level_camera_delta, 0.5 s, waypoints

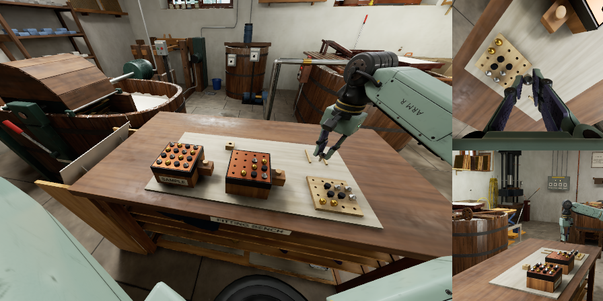R 325 322 380, 1 100 0, -57 0 82, 18. Base. Camera 485, 0 64 77, 100 0 0

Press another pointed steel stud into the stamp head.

R338493538500500501482 B500500500
